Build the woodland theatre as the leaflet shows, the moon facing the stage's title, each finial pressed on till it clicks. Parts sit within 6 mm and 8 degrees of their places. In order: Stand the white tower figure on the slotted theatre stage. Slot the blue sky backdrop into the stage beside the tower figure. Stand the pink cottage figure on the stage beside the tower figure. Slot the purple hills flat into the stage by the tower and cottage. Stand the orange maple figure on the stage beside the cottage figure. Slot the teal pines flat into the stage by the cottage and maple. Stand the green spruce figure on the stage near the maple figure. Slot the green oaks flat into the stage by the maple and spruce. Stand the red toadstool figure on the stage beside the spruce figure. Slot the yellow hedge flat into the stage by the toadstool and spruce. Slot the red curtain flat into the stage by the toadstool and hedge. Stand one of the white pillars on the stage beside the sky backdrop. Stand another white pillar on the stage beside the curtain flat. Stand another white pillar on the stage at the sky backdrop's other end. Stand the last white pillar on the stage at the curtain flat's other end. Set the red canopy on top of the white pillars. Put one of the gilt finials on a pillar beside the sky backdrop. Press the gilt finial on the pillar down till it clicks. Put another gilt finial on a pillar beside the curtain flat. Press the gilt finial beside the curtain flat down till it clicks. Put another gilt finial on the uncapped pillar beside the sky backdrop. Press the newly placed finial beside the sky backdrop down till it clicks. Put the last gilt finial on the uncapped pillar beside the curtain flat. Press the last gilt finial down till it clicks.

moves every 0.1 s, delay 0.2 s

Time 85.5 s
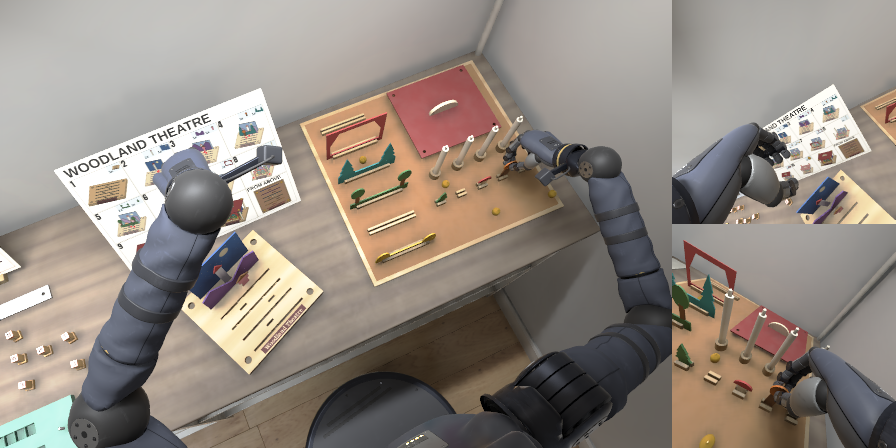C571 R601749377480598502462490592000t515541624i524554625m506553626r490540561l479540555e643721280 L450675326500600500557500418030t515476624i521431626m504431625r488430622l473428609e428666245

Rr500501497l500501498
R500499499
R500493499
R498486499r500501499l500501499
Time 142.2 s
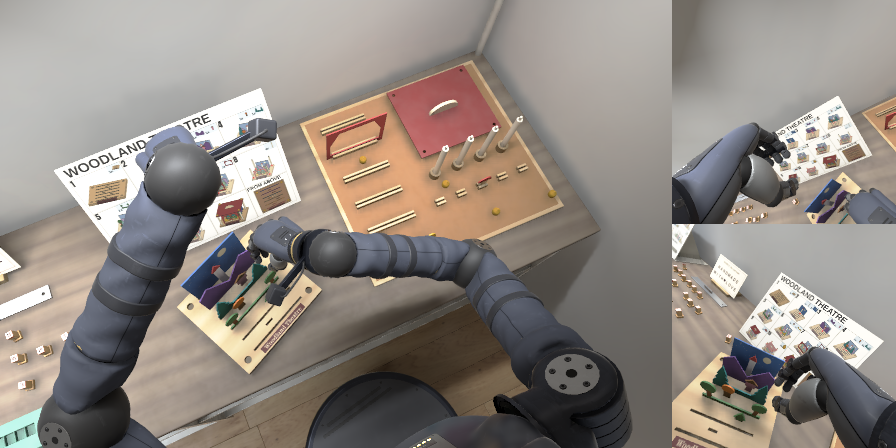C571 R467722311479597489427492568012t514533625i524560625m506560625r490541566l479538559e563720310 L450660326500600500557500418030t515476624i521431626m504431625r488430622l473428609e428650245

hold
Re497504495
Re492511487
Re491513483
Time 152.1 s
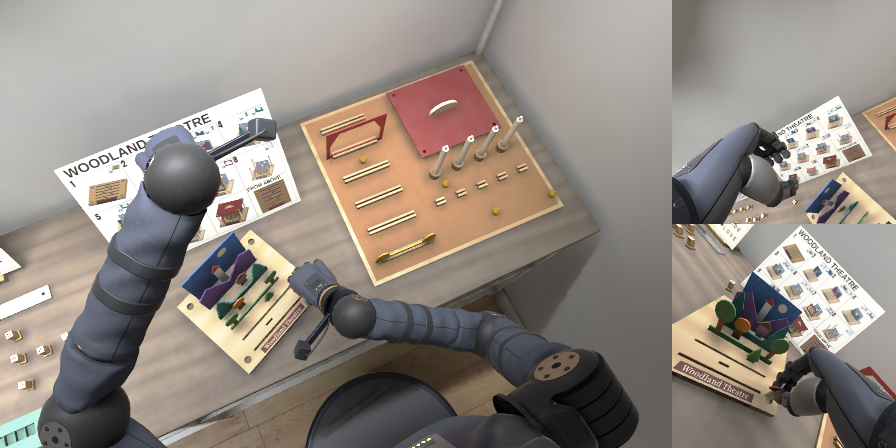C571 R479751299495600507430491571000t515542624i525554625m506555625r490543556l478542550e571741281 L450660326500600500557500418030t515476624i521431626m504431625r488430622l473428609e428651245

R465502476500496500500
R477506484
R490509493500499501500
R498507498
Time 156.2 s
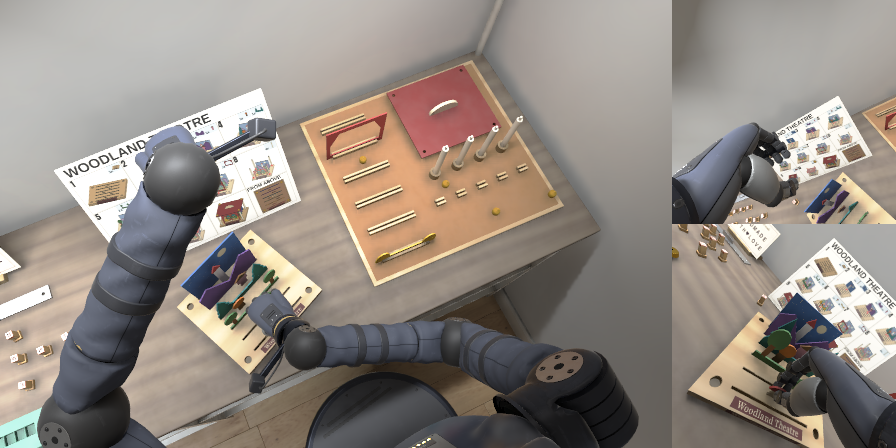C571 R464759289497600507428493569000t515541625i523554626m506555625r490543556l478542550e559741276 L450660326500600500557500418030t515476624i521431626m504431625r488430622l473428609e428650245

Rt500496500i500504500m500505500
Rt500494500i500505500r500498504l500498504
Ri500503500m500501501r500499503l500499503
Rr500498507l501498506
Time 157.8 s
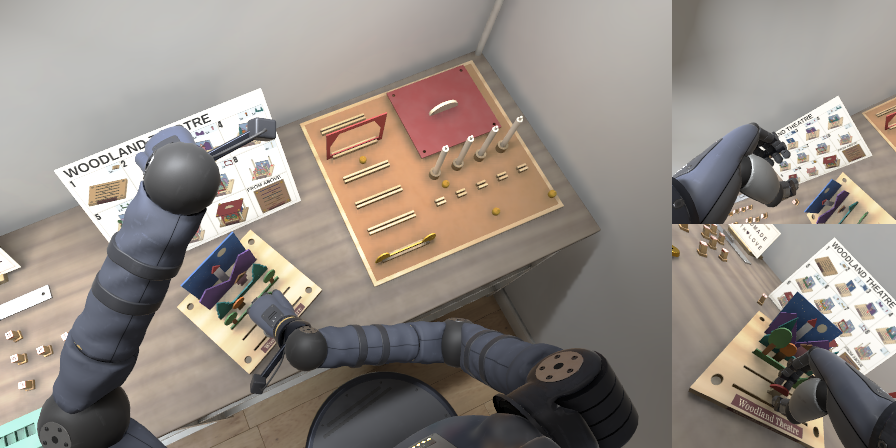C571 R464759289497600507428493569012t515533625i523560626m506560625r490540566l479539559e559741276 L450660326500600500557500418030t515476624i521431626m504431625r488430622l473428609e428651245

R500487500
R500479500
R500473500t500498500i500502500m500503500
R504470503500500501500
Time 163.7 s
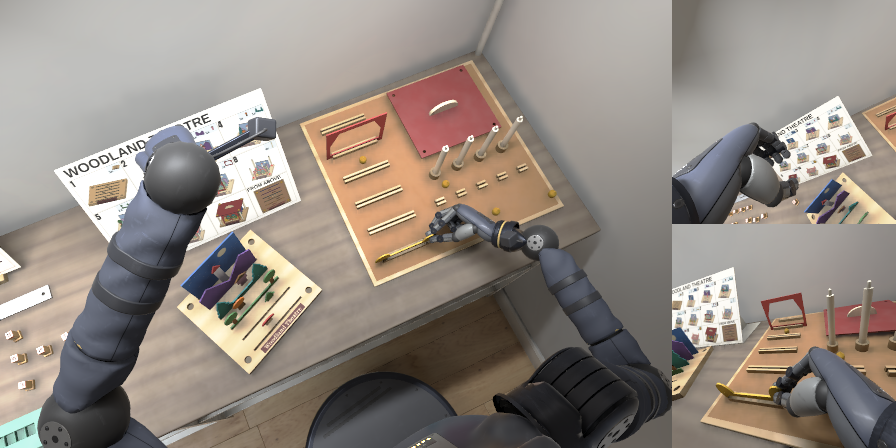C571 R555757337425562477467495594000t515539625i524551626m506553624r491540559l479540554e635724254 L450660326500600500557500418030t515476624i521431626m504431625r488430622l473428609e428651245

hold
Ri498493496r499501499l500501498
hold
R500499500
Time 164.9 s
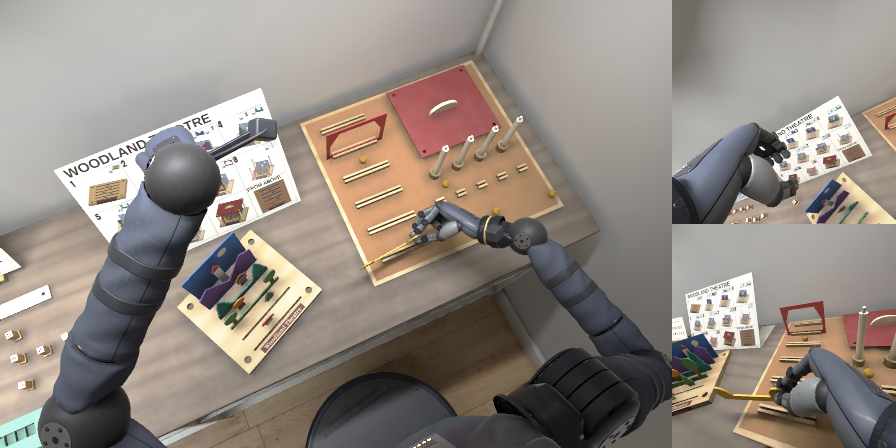C571 R538747331428561468459499591000t514539625i523550626m506554625r490542556l478541551e635723263 L450660326500600500557500418030t515476624i521431626m504431625r488430622l473428609e428650245

R452495483497494499500
R452496483497493499500
R452496483497493499500
R452496484497493499500t505523490r500501500
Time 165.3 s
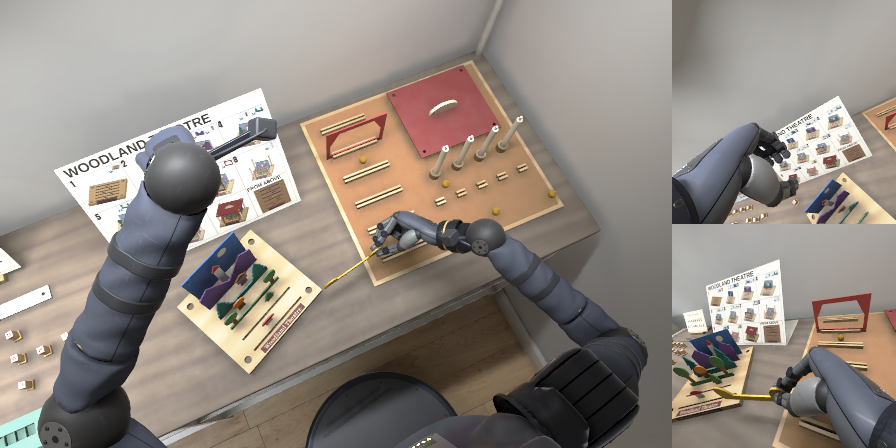C571 R517745323432560458450504586000t514539625i523550626m506554625r490542556l478541551e624729273 L450660326500600500557500418030t515476624i521431626m504431625r488430622l473428609e428650245

R452496484497493499500
R452496484497493499500
R452495483497494500500e455513512
R452496483497494500500e454511510
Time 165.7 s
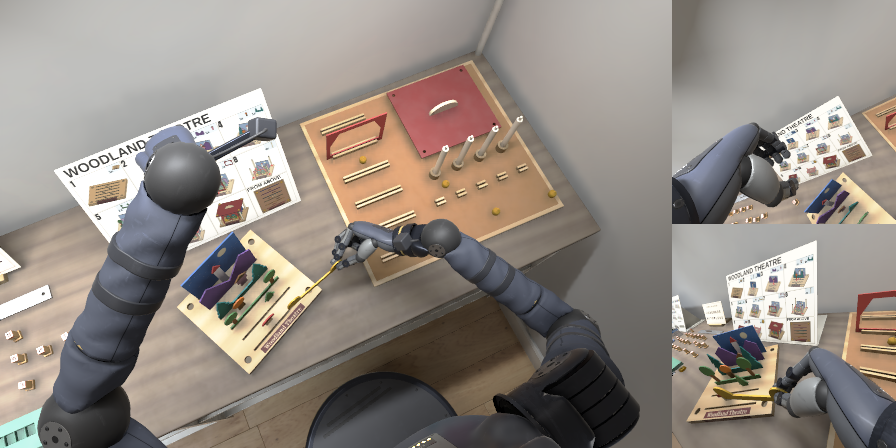C571 R496744315439559448441509580000t514539625i523550626m506554625r490543556l478541551e607735281 L450660326500600500557500418030t515476624i521431626m504431625r488430622l473428609e428650245

R455496485497494499500e457507510
R461496487498495499500
R473498490499496499500
R484499494499497500500
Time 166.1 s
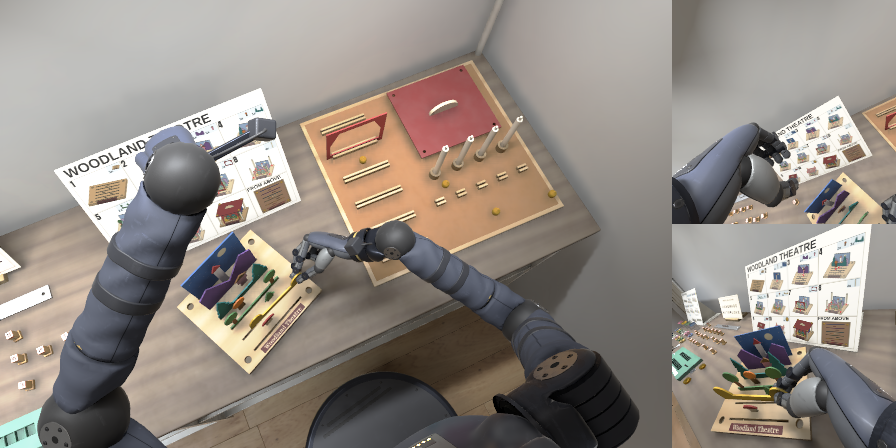C571 R476742308444558440434513574000t514539625i523550626m506554625r490543556l478541551e588739285 L450660326500600500557500418030t515476624i521431626m504431625r488430622l473428609e428650245

R493499497
hold
hold
hold
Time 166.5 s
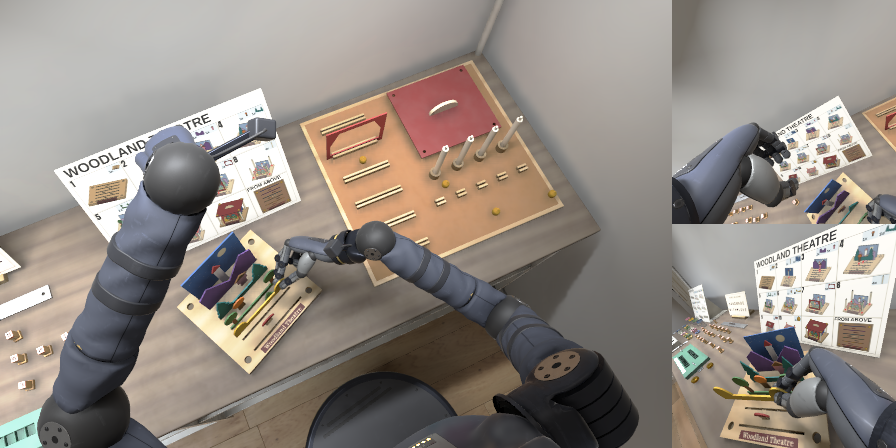C571 R472742306446557438432513572000t514539625i523550626m506554625r490543556l478541551e584739286 L450660326500600500557500418030t515476624i521431626m504431625r488430622l473428609e428651245

hold
hold
hold
R500500501
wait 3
R500504500
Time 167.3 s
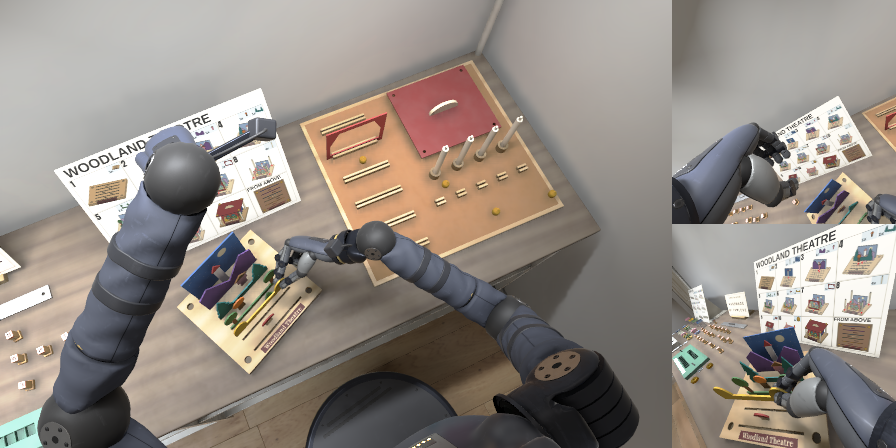C571 R472742307446557438432513572000t514539625i523550626m506554625r490543556l478541551e584739286 L450660326500600500557500418030t515476624i521431626m504431625r488430622l473428609e428651245

R500510501499500501500
R500518501t506524490i499493497
R500523501
R501523500
R501520499
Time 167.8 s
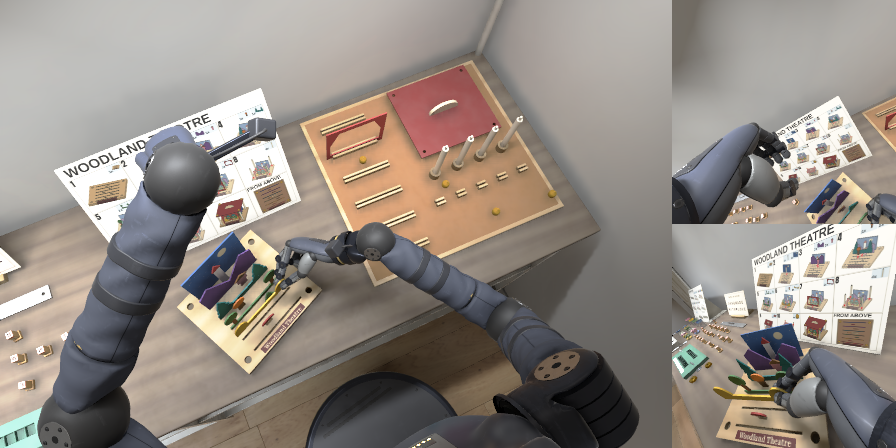C571 R472747307445556438432513572000t514539625i523550626m506554625r490543556l478541551e585739284 L450660326500600500557500418030t515476624i521431626m504431625r488430622l473428609e428651245

R500515499
R500510500
R500506500
hold
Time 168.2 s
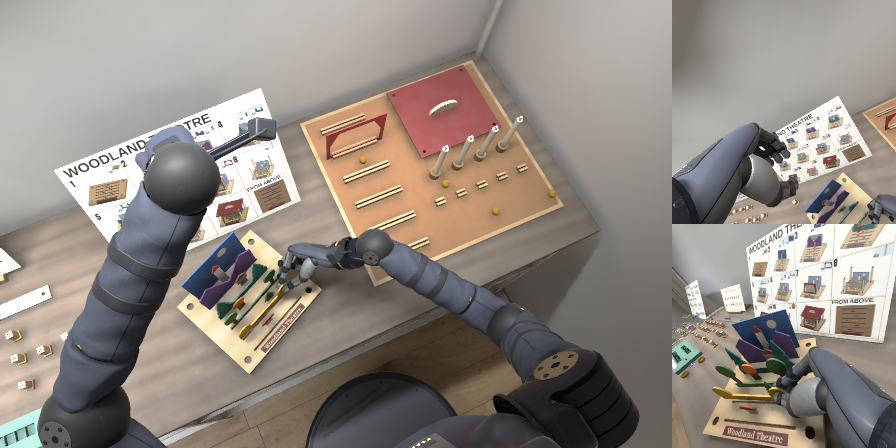C571 R472755307445556438432513572000t515539625i524550626m506554625r490543556l478541551e586740283 L450660326500600500557500418030t515476624i521431626m504431625r488430622l473428609e428651245

hold
hold
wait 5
R501500500501500500500
R501501499501500499500
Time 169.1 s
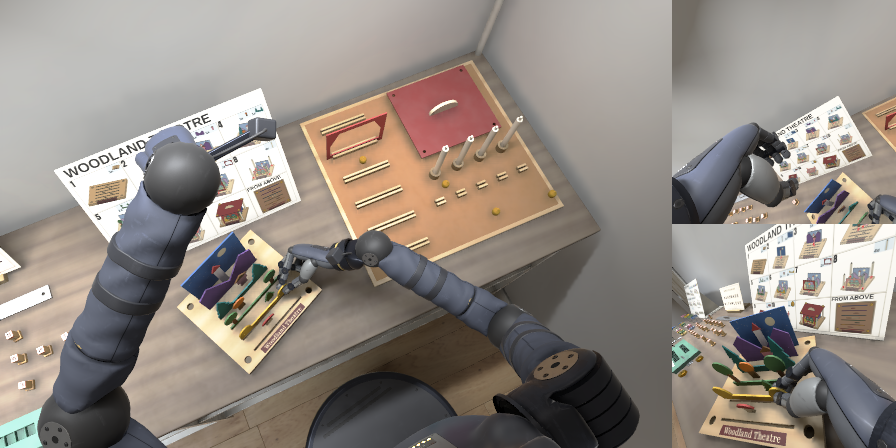C571 R472756307445556438432513572000t515539625i524550626m506554625r490543556l478541551e586740282 L450660326500600500557500418030t515476624i521431626m504431625r488430622l473428609e428651245

R500502499
R499502499
R499502500
R499502500
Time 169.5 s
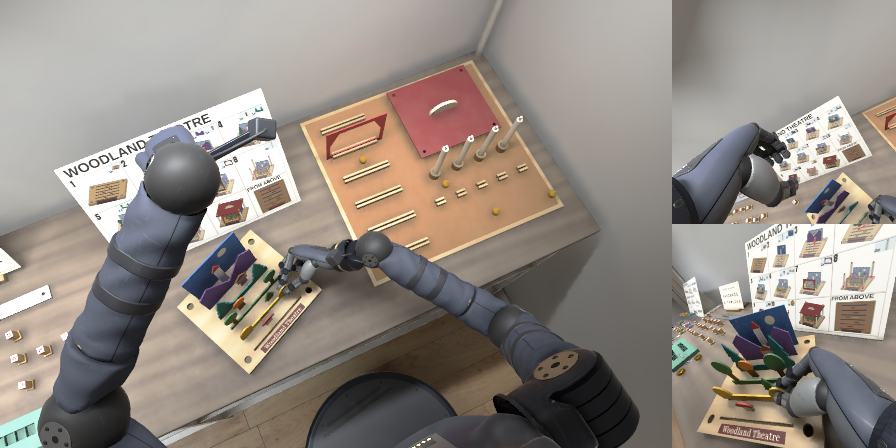C571 R472757307446557438432513572000t515539625i524550626m506554625r490543556l478541551e586740282 L450660326500600500557500418030t515476624i521431626m504431625r488430622l473428609e428651245

hold
R499501500
R500501501
R502501502
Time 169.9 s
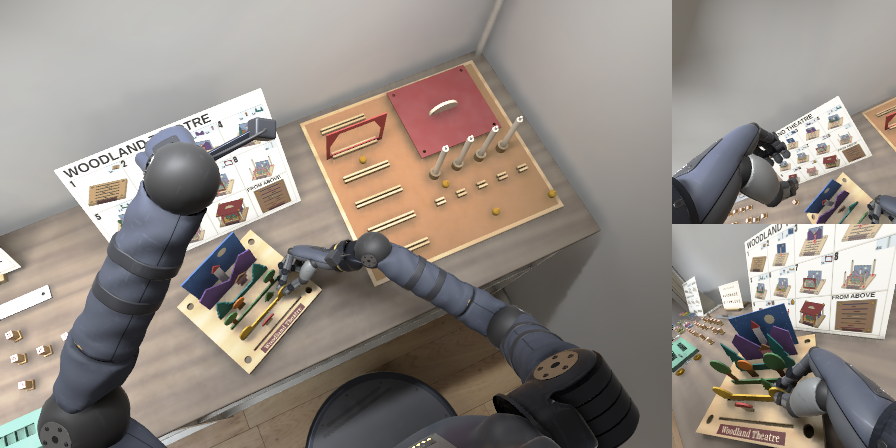C571 R472758307446557438432513572000t515539625i524550626m506554625r490543556l478541551e585740282 L450660326500600500557500418030t515476624i521431626m504431625r488430622l473428609e428651245

R503501502
R502501501501500499500
R500501500502500498500
R499501499502500498500
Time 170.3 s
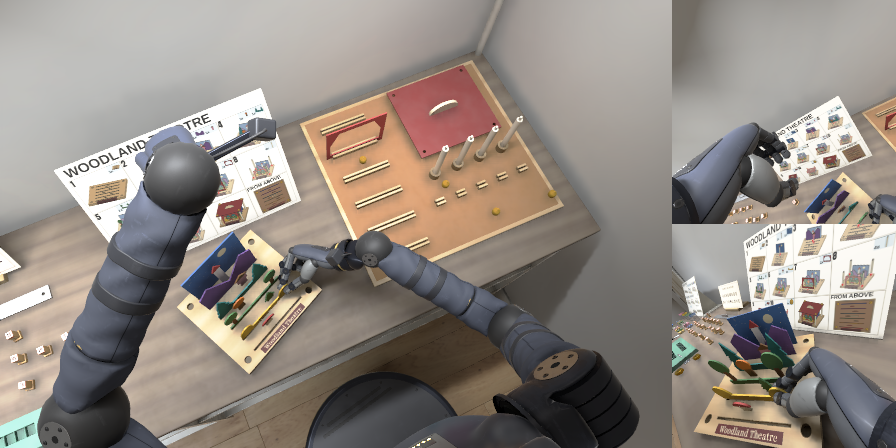C571 R473758307446557439432513572000t515539625i524550626m506554625r490543556l478541551e586740282 L450660326500600500557500418030t515476624i521431626m504431625r488430622l473428609e428651245

R499501499502500498500
R499500499502500499500
hold
hold
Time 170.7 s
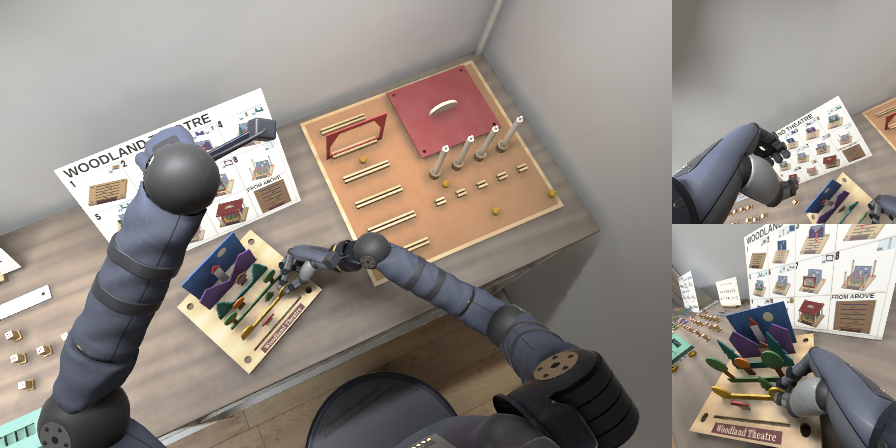C571 R472759307448561440433513573000t515539625i524550626m506554625r490543556l478541551e585740282 L450660326500600500557500418030t515476624i521431626m504431625r488430622l473428609e428651245

hold
hold
hold
R500502500
R500504500
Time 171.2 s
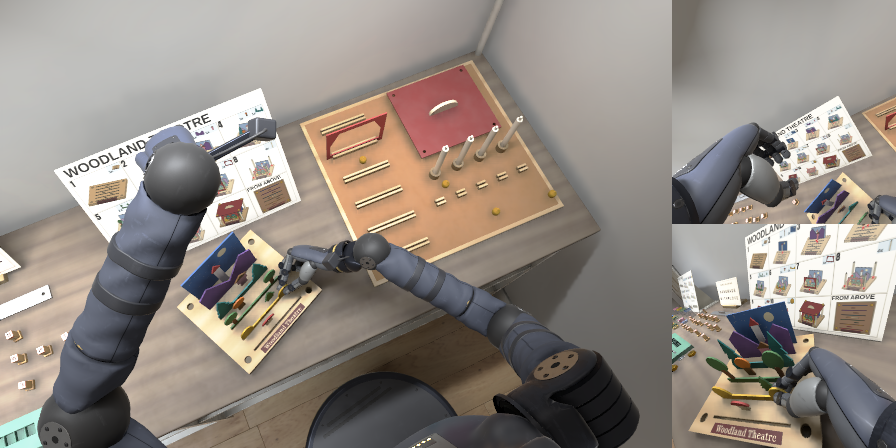C571 R472759307447561441433513573000t515539625i524550626m506554625r490543556l478541551e585740282 L450660326500600500557500418030t515476624i521431626m504431625r488430622l473428609e428651245

R500504499
R500504500t505519493i498495498m500495498
Rt502507498i499498499m500498499
Rt500499500i500501500m500501500
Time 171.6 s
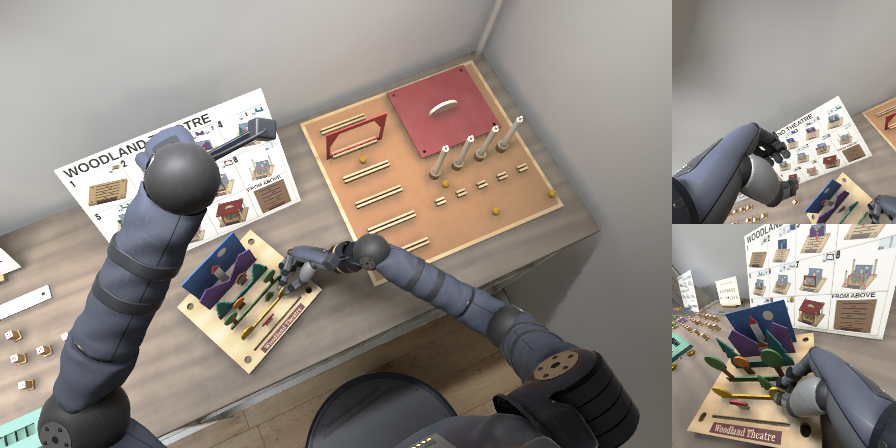C571 R472760307447561441433513573000t515539625i524550626m506554625r490543556l478541551e585740282 L450660326500600500557500418030t515476624i521431626m504431625r488430622l473428609e428651245

Rt500498500i500502501m500502500
Rt500497500i501507502m500504500
Rt500497499i501508502m500505500
Rt500495499i501513501m500506500r500498503l500500503
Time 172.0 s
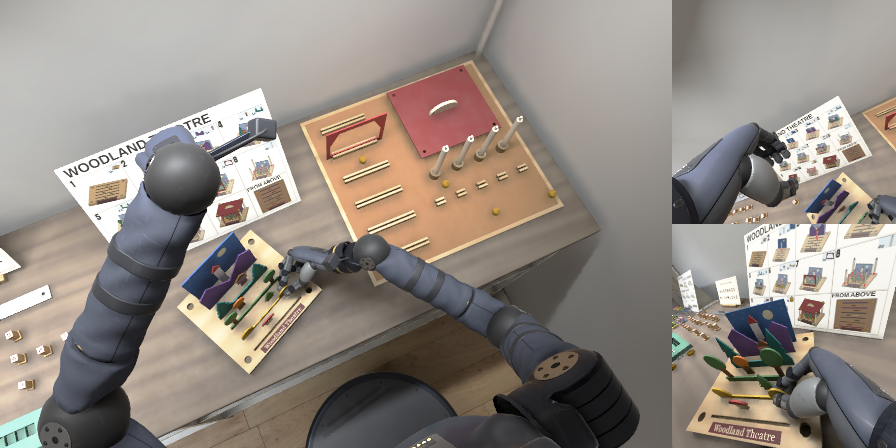C571 R472760307447561441432512573001t515536625i523550626m506555625r490543556l478541551e585740282 L450660326500600500557500418030t515476624i521431626m504431625r488430622l473428609e428651245

Rt500497499i500508499m500502500r500499503l500499503
Rt500499500m500501501r500498507l501498506
Ri500500498r500500504l500499504
Rr500499503l500500503
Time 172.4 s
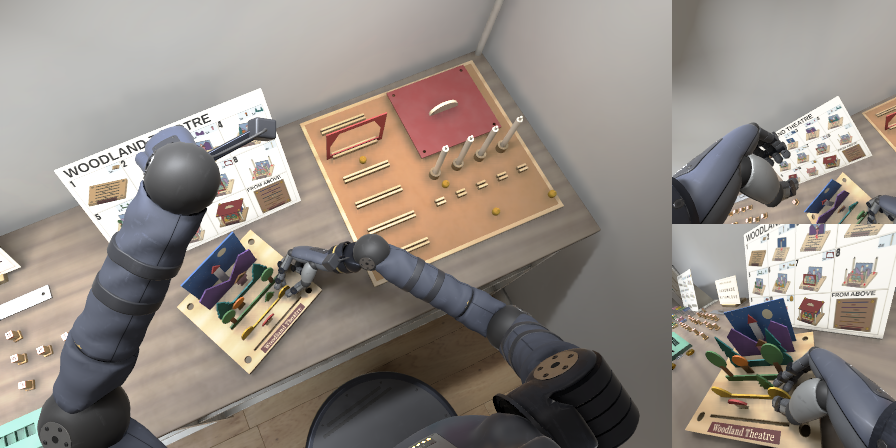C571 R472761307447561441433513573013t515532624i524561626m506560625r490542559l478541553e585741282 L450660326500600500557500418030t515476624i521431626m504431625r488430622l473428609e428651245

R501500499r500500502l500500502
R502500498
Rr500500502
Rr500500502l500500501
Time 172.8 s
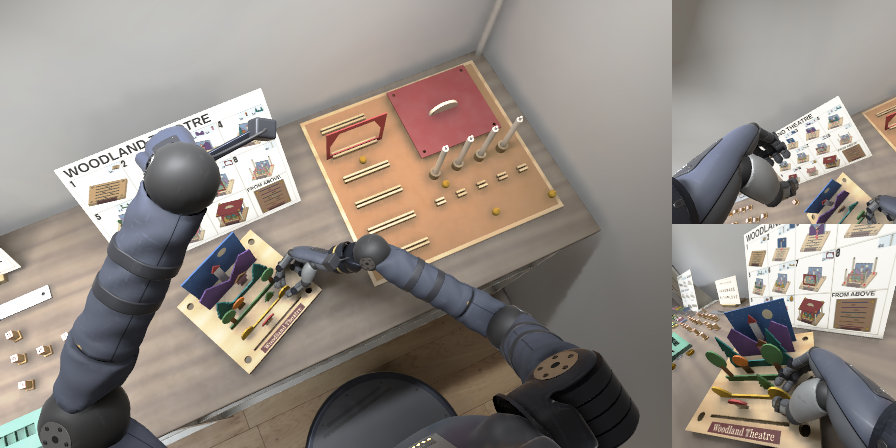C571 R472761307447561441433513573012t515533625i524560625m506560626r490541563l478540557e586741282 L450660326500600500557500418030t515476624i521431626m504431625r488430622l473428609e428651245

Rl500500501
Rr500499501
R501499500r500499501
R503495503l501499501
R507491508
R511487513
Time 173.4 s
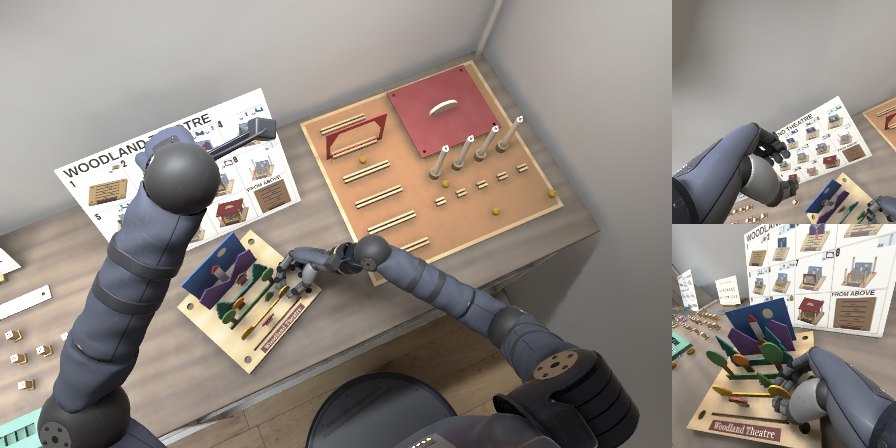C571 R473760307447561441433513573012t515533625i524560625m506560626r490540566l478540559e586741282 L450660326500600500557500418030t515476624i521431626m504431625r488430622l473428609e428651245

R513482515t500498500i500502500m500503500
R512475516501501499500
R511471517502502499500
R517477527503503498500
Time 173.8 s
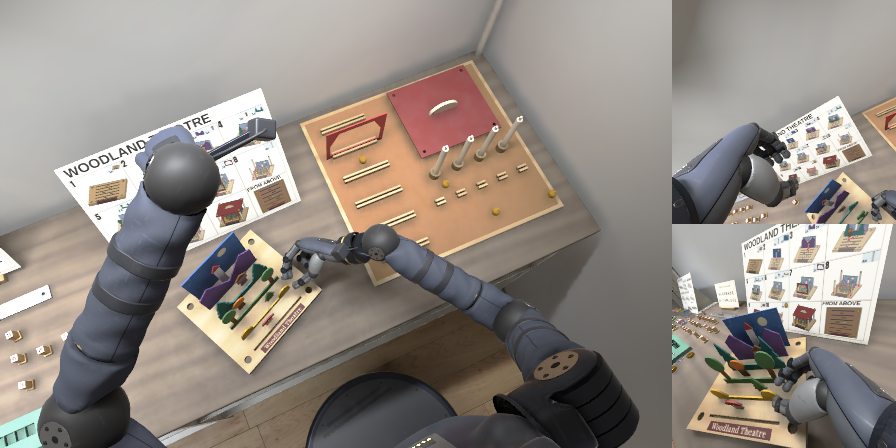C571 R477755312447561441433512573013t515533625i524560625m506561626r490540566l479539560e589739285 L450660326500600500557500418030t515476624i521431626m504431625r488430622l473428609e428651245

R523485538504504497500
R526488544505505497500
R527489545505505497500
R526489544505505497500
